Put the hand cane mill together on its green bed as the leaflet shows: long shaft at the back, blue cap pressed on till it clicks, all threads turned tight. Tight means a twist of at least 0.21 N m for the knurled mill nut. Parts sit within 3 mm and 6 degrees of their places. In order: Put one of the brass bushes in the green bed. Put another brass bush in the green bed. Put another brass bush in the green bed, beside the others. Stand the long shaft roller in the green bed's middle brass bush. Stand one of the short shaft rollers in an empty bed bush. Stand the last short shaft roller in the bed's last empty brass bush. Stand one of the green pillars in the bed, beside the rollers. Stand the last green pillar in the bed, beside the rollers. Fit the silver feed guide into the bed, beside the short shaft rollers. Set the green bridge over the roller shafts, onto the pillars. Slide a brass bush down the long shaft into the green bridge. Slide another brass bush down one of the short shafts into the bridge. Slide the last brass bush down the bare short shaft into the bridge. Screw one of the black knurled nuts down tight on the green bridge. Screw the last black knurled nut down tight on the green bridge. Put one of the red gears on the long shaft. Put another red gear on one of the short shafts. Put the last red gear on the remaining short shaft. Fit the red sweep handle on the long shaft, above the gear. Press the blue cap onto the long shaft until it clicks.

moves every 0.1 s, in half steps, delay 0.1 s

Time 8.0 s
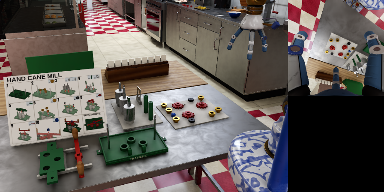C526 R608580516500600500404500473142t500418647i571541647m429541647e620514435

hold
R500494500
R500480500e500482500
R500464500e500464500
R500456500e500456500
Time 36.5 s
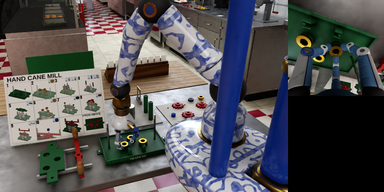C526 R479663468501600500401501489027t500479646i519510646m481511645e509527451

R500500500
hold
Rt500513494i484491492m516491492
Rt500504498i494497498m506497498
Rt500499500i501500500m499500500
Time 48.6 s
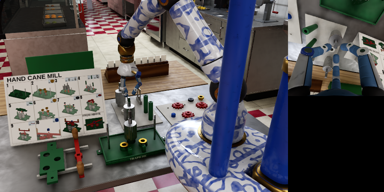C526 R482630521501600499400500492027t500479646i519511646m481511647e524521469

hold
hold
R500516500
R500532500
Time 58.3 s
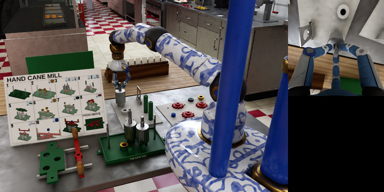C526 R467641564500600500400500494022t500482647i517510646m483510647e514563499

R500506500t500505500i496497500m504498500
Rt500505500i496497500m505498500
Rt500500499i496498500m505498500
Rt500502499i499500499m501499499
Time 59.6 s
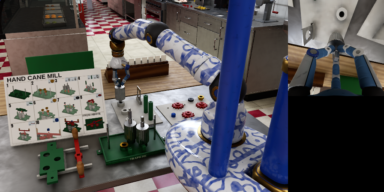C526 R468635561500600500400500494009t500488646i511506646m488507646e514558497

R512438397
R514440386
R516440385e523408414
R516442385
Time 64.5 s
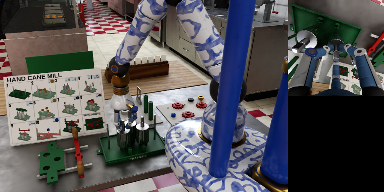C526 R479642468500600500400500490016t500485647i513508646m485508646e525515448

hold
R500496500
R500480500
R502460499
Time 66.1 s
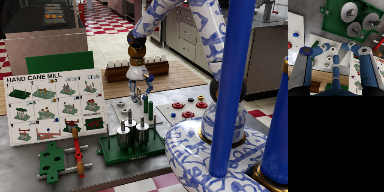C526 R493625498500600499401500488034t500475647i522513646m479513646e538510457

R550534602502498499500e482528558
R544540589e481532557
R530546562503498501500e485530549
R515546533
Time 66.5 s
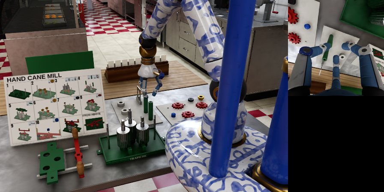C526 R505633523501600499401500485034t500475647i522513646m479513646e534516470

R506530513
hold
hold
R499498498500500500500
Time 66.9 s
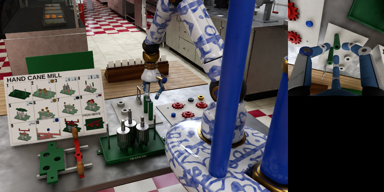C526 R508640528500600500401500485034t500475647i522513646m479513646e533520475

hold
R500502500
R497514499
R496528498t500502500i499499500m502499500
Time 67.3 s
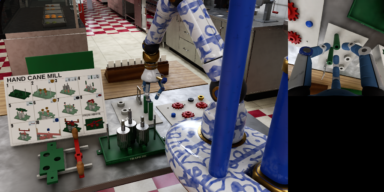C526 R507640528500600500401500485034t500475647i522513646m479513646e533520475

R497534499t500508500i494497500m506496500
R500532500t500512500i490495500m510494500
R500520500t500511500i490494500m510494500
R500506500t500500499i494496500m505497500
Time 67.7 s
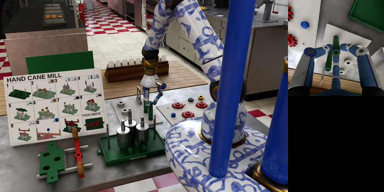C526 R507647527500600500401500485018t500484647i516509647m485509647e530523479

Rt500503498i497498498m505497497
Rt500511495i489494493m513493492
Rt500518491i482491488m520489487
Rt500518491i480490487m521488486
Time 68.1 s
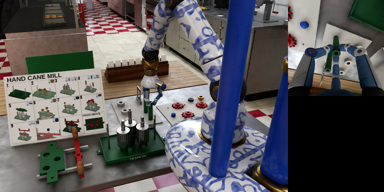C526 R507648528500600500401500485016t500485647i514508646m486508647e530524479

R500496500
R500478500m521487486
R499456498
R494440492500496500500
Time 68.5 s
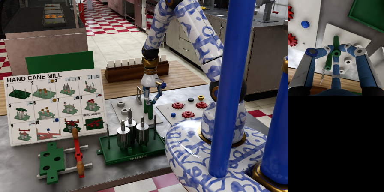C526 R507645527500600500401500485015t500486646i514507646m486508647e530523478

R486432480500492500500
R466436453500486500500
R445446426498480501500
R432454411498478501500
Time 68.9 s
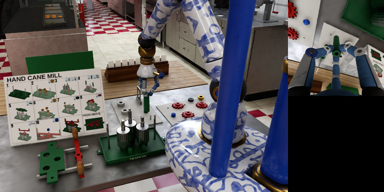C526 R501631520500600500403500476014t500487646i514506645m486509647e535516469

R425458404498476501500t500515492i480494489
R425460401500474500500
R425462401498476501500t500514492i480496490m522485485
R425462401498476501500
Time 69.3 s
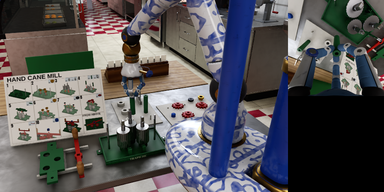C526 R485622498499600501409500459014t500487646i514505645m485509647e536511457

R426462403498476501500
R427464404498476501500e487498467
R433468413498478501500i480496490
R450484435498484501500
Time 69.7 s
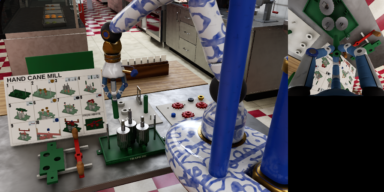C526 R471615479499600500417499445014t500488645i513506645m484509647e535510450

R469502461498490501500
R485506481
hold
R503498501498500501500
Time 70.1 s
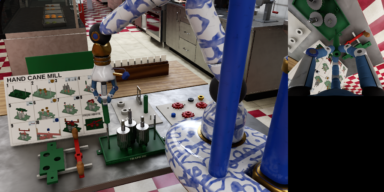C526 R463614469499600500422499438014t500488645i512508645m483508647e532511447

R501498502t499513493i482495490m525487484
hold
R504498499502500506500
R509498499503500512500
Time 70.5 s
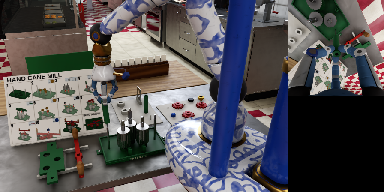C526 R463614469498600499422498438014t500488645i512508645m483508647e532511448

R507502500504500509500t499512493m526487483
R502506499
R499508498
R500508500t499512494i482496491
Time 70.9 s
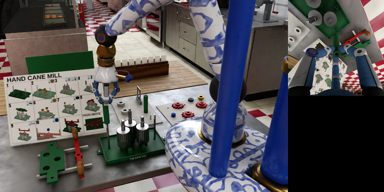C526 R464615469493600501422495438014t500488645i512508645m483508647e535509447

R501508502
R501508502
Rt499512494m527488483
R502500499t499512494
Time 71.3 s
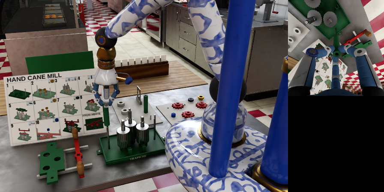C526 R464617469493600501422495438014t500488645i512508645m483508647e534510447

Rt499511494m527488482
Rt499511494
R500502500t499511494
R500522500t499511494
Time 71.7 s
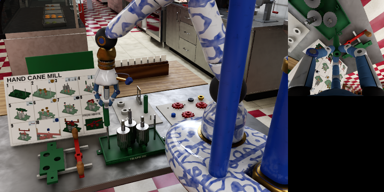C526 R464617469492600501422495438014t500488645i512508645m484509647e534510447

R500546500t499511494
R500562500t498511494i482496491
R502570499t498510495m527487482
R502574499t498510495
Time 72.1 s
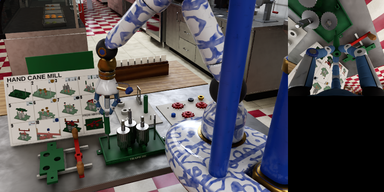C526 R464628469493600501422495438014t500488645i512508645m484509647e529512449

R500572500t498510495
R500562500t498510495
R502550499t499508496i486496493m523490486
R502528499t499503499i494499498m509496496
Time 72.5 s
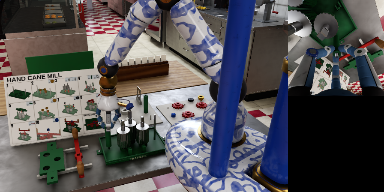C526 R464644469493600501422495438014t500488645i512508645m484509647e520518452

Rt500499500i500501500m499500500
Ri501501500m499500500
Rt500498500i502501500m499501500
Rt500498500i502502500
Rt500494500i504503500m497502499
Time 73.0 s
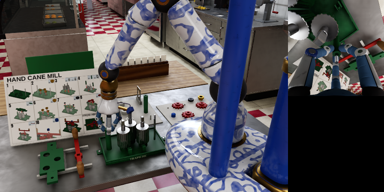C526 R464646469492600501422495438019t500486646i514509645m481510648e518520453

Rt500492500i505503501m497503499
Rm498502499
Rt500496501i503501501m500501500
hold
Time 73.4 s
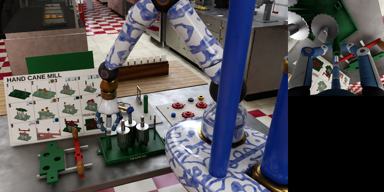C526 R464646468492600501422495438029t500478646i518512646m478512647e518520453

hold
R500478500i501500500
R500456500
R501448502
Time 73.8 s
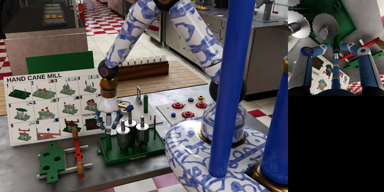C526 R464643469492600501422495438031t500477647i520512647m479512647e519519452

R502450503t500498500i501501500m499500500e529480485
R505458511
R511468524t500499500
R527482557499500498500i501500500
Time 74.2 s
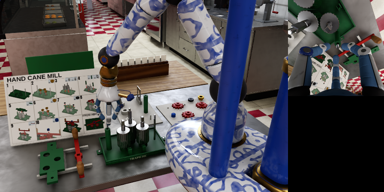C526 R465633470492600501422495438033t500475647i521512647m478512647e525514450

R543492587499500496500
R551498603
R554502611499500496500
R556504614
